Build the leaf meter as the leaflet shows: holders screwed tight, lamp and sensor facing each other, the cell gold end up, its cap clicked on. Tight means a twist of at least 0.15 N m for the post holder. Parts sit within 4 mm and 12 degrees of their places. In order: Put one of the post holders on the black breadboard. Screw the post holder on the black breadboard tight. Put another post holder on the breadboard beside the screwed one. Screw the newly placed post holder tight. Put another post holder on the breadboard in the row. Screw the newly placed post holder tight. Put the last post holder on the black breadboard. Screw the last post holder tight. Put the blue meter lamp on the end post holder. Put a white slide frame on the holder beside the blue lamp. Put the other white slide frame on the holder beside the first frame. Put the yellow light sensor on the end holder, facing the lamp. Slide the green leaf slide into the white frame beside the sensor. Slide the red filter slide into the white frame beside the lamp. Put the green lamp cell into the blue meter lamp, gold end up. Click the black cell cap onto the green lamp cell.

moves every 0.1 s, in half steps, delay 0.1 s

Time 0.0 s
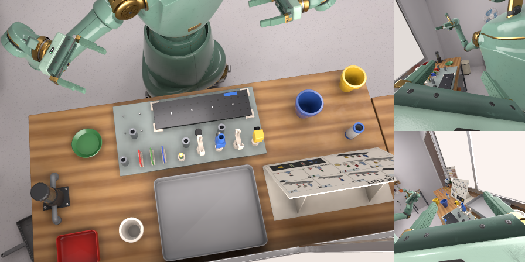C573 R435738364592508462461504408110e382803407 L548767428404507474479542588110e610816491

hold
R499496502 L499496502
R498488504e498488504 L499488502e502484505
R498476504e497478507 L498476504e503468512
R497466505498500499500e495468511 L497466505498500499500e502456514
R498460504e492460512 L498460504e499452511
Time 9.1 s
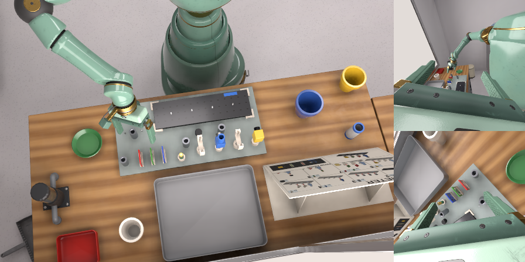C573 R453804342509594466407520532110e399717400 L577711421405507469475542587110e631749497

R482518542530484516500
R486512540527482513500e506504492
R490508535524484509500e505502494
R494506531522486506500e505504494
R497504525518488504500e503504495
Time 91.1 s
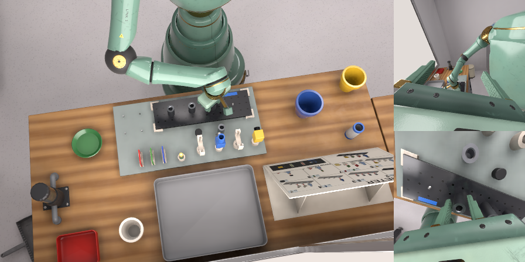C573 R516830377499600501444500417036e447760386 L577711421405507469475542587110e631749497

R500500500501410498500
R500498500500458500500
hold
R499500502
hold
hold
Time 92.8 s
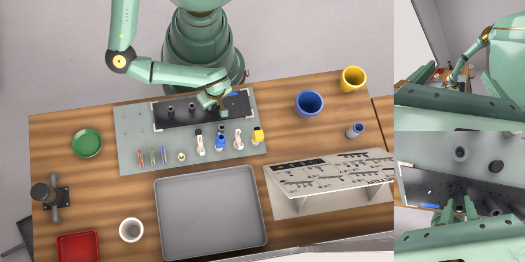C573 R516830377499600501406500466024e446761388 L577711421405507469475542587110e631749497

R498500499499616502500
R498500499499618502500
R500500500499618502500
R500500500499616502500
R498500499502616501500
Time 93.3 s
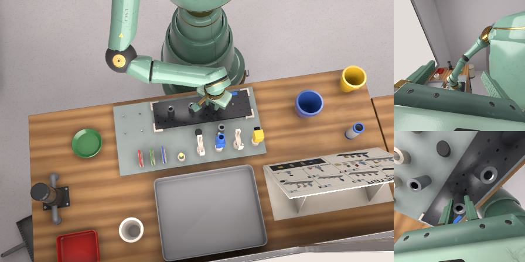C573 R516830377499600500428499570024e446763389 L576711421405507469475542587110e631749497

R498500499502616501500
R498500499501616503500e502512510
R498500499501618503500
R500500500502616501500
R500500500500616500500
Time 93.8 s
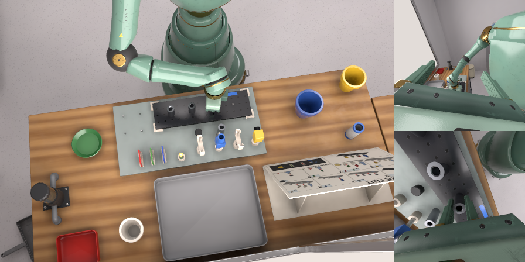C573 R516830377499600501531500595024e446765391 L577711421405507469475542587110e631749497

R498500499500618500500
R498500499500618500500
R498500499500616500500
R498500499500616500500
R498500499502616501500
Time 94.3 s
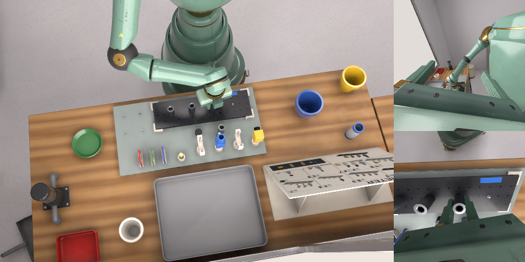C573 R517830377499600501599501513024e447767393 L577711421405507469475542587110e631749497

R498500499500608500515e505512513
R498500499500568500513
hold
hold
R502500501500492500500
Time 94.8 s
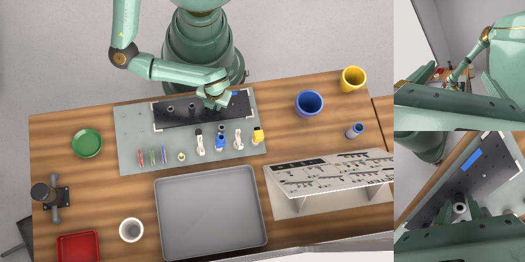C573 R516831377499600501592501462037e447769395 L576711421405507469475542587110e631749497

R500500500500450500500
R499500502500406500500
R499498502500386500500
R500498500500382500500
R500498500500384500500
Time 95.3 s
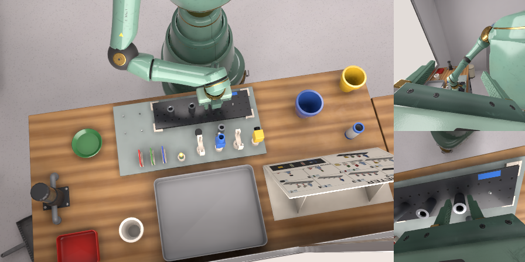C573 R516831377499600500591501542037e447767393 L577711421405507469475542587110e631749497

R500500500500384500500
R500500500500384500500
R499498502502384501500
R500498500502384501500
R500500500501384498500
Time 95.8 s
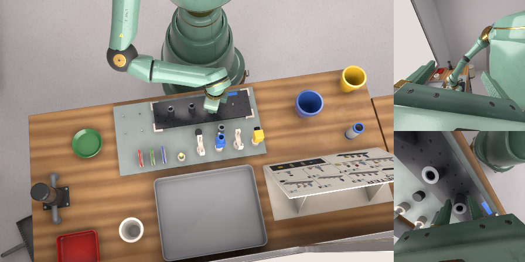C573 R516831377499600501503499600037e447764390 L577711421405507469475542587110e631749497

R500500500501384498500e499498497
R499498502500384500500
R499498502500382500500
R500498500501384498500
R500500500501384498500
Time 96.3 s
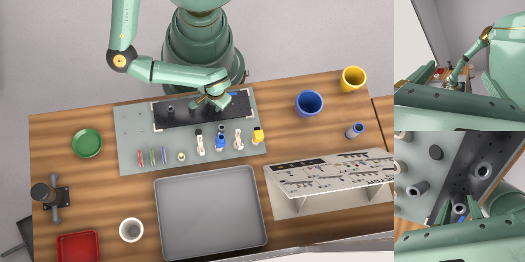C573 R516831377499600501411498546037e447762389 L577711421405507469475542587110e631749497

R500500500500384500500
R499500502500384500500
R499498502501384498500
R500498500501384498500
R500500500501384498500
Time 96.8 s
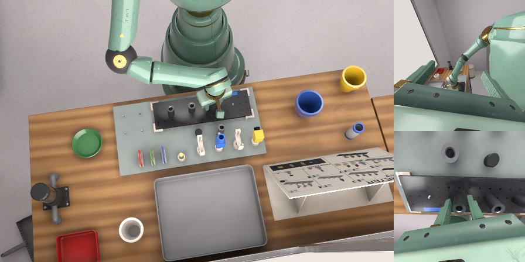C573 R516831377499600501420500440037e447760387 L577711421405507469475542587110e631749497

R500500500501384498500
R499498502500392500500
R499498502500432500500
hold
hold
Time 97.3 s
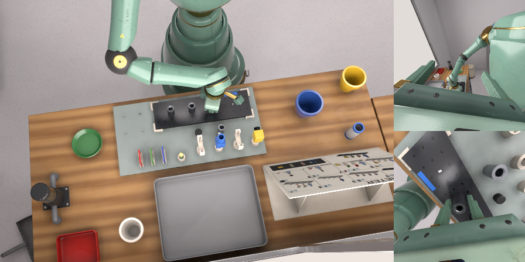C573 R516831377499600501482501402037e447759386 L577711421405507469475542587110e631749497

hold
R500500500500500500463
hold
hold
hold
R500500500500526500500
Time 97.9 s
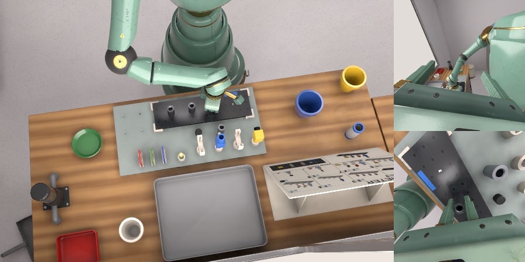C573 R516831377499600501482501402024e447759386 L577711421405507469475542587110e631749497

R500500500500572500500
R500500500498604499500e498512510
R500500500498612499500
R500500500500612500500
R500500500499612502500
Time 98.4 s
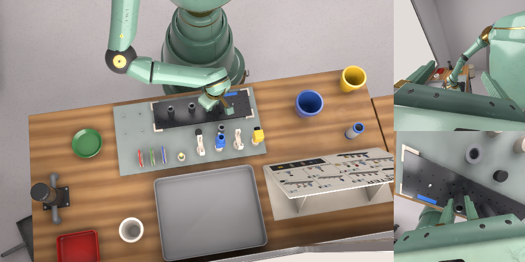C573 R516831377499600501417500444024e447761388 L577711421405507469475542587110e631749497

R498500499499614502500
R498500499499614502500
R498500499499612502500
R498500499499612502500
R498500499499614502500
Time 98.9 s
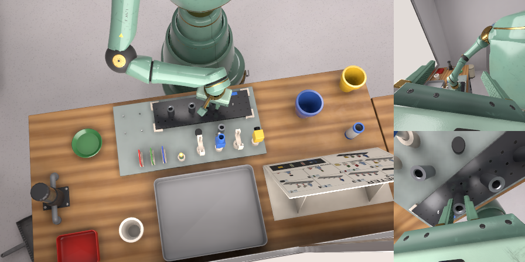C573 R517831377500600501412499547024e446763389 L577711421405507469475542587110e631749497

R498500499501614503500
R498500499501614503500e505512509
R498500499501612503500
R498500499501612503500
R498500499501614503500
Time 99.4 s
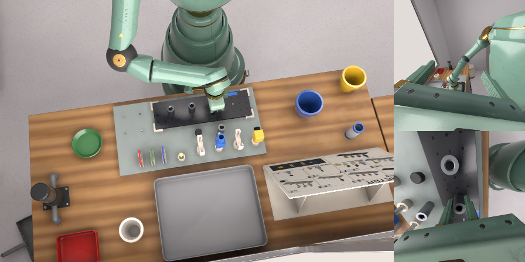C573 R517831377500600501501499600024e446765391 L577711421405507469475542587110e631749497

R498500499501614503500
R498500499502612501500
R498500499502614501500
R498500499502614501500e504512511
R498500499502614501500
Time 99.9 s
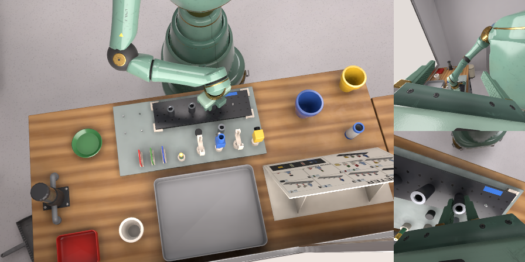C573 R517831377499600500589500546024e447767393 L577711421405507469475542587110e631749497

R498500499502614501500
R498500499502594501500
R498500499502558501500
R499500502499528502500
hold
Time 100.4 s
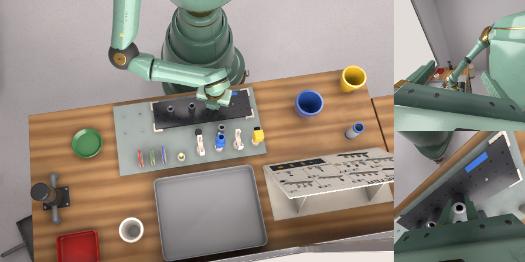C573 R516831377499600501595501469024e447769395 L577711421405507469475542587110e631749497

hold
R499500502500500500500
hold
hold
R499500502500520500500
R499500502500538500500
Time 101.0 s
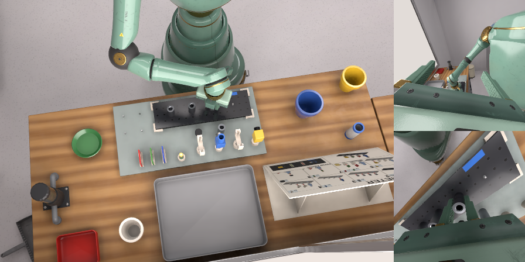C573 R516831377499600501592501462024e447769395 L577711421405507469475542587110e631749497

R500500500500536500500
R498500499500528500500
R498500499500518500500
hold
hold
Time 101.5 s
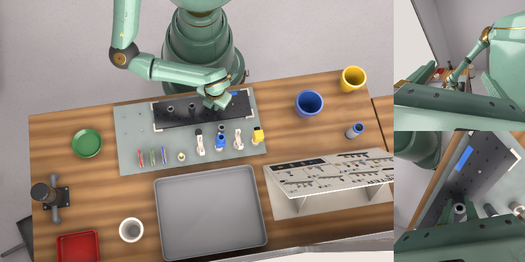C573 R516831377500600501583501445024e447769395 L577711421405507469475542587110e631749497

R500500500500504500514
hold
hold
hold
hold
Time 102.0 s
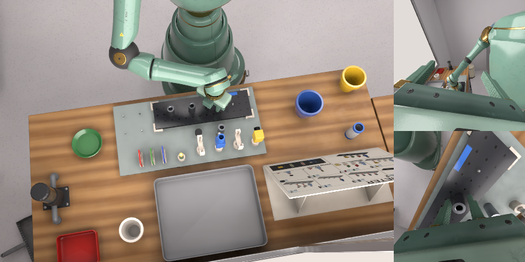C573 R516831377499600501582501443038e447770395 L577711421405507469475542587110e631749497

hold
R499482502
R499462502500498500500
R500448500500496500500
R502442496500486500500
R503452488502454501500e506482483
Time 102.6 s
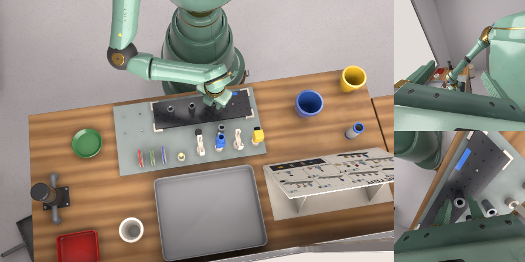C573 R517822377500600501584500446038e446766392 L577711421405507469475542587110e631749497

R507466481502420501503e511488485
R508480477500404500500e512492488
R508490477500402500500e513494491
R507494477500402500500e514496493
R507498477500400500500e513498495
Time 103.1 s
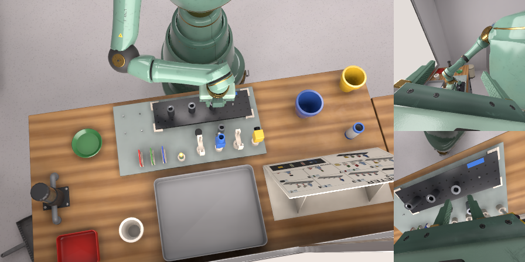C573 R519815371499600501598501522038e449763389 L577711421405507469475542587110e631749497

R508500477500400500500e514498498
R508498477498402499500e514498498
R507498477498402499500e512498497
R507500477500400500500e513498495
R508500477500400500503e516498494
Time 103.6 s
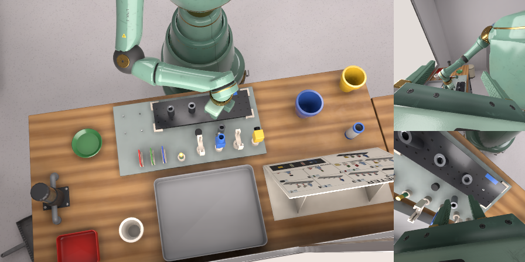C573 R521815364499600501539500592041e453763388 L577711421405507469475542587110e631749497

R508500477501400498500e515498496
R507502477501400498500
R508506477498402499500
R508516477498402499500
R506524478498408499500
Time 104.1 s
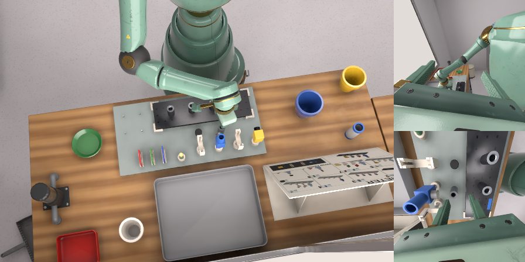C573 R523817358499600501447498585044e458762387 L576711421405507469475542587110e631749497

R504530486498436499500
R503530495498466499500
R501518498500486500500
R500506500
hold
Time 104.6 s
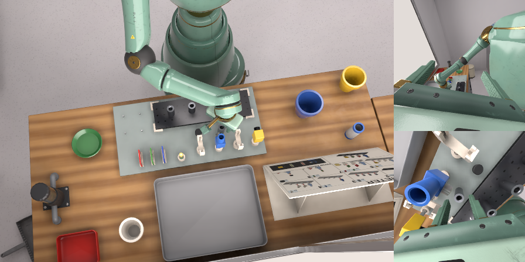C573 R524823355499600501417498555044e461763388 L577711421405507469475542587110e631749497

hold
R498500499
hold
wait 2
R499510502
R500522500498500499500
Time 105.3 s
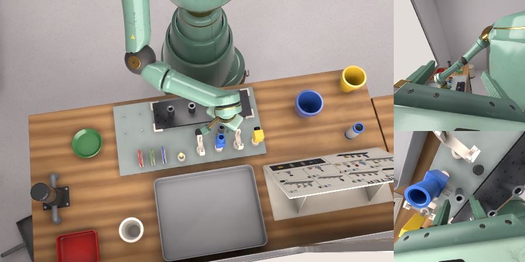C573 R524824355499600501417499556044e460764388 L577711421405507469475542587110e631749497

R500530500
R499536502
R499534502
R500524500
R500512500
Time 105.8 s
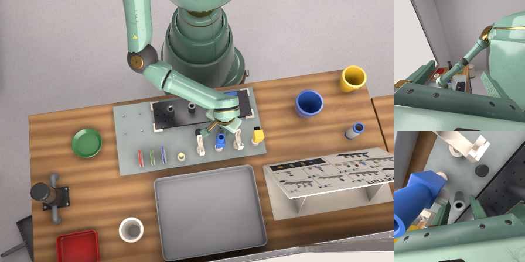C573 R524833355499600501417499556044e462766390 L577711421405507469475542587110e631749497

hold
hold
R500498500500502500460
R500500500500502500460
R500498500500500500474
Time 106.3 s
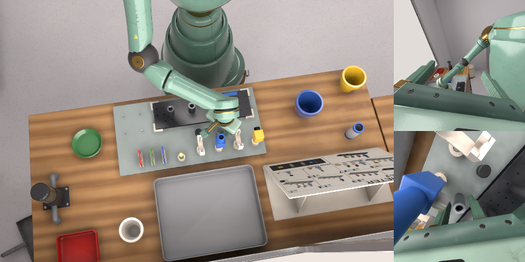C573 R524834355499600501417499556024e462766390 L577711421405507469475542587110e631749497

hold
hold
hold
R501484503500498500500
R502468505500492500500
R506462516500466500500
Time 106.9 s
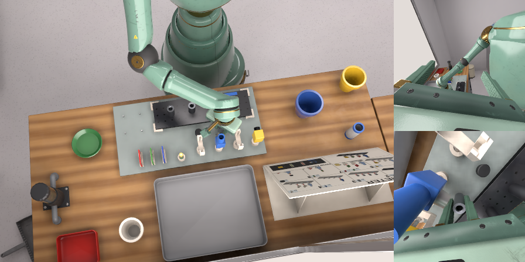C573 R524830356499600500416499554024e461766390 L577711421405507469475542587110e631749497

R511462527500436500500
R516472536500420500500
R518484542502414501500
R518490537502418501500
R516494532501428498500
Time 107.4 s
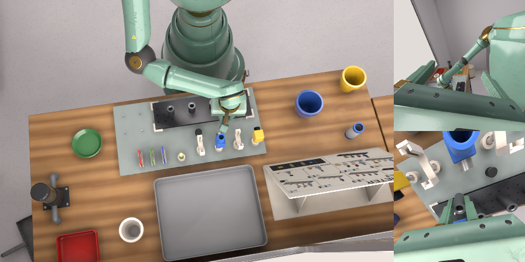C573 R528824365499600500401499484024e461764389 L577711421405507469475542587110e631749497

R511498527501440498500e504508506
R509500524500446500500
R512500530500436500500
R516502536500422500500
R519504540500414500500
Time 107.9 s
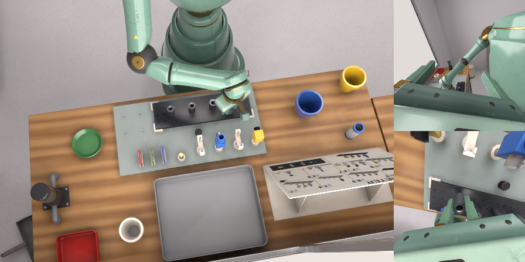C573 R532824373499600500430500428024e462766390 L577711421405507469475542587110e631749497

R518504537500416500500
R513504528500436500500
R507504519501460498500
R502504510503480499500
R501504503
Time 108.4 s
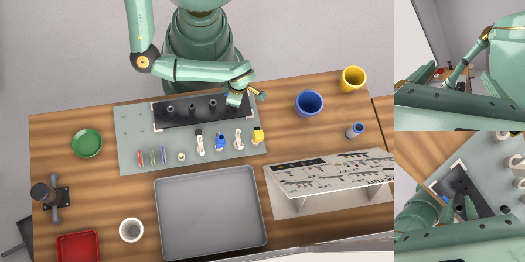C573 R535825380500600501475501403024e464766390 L577711421405507469475542587110e631749497

R500502500500500500500
R500502500
hold
hold
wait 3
R499504502497490501500
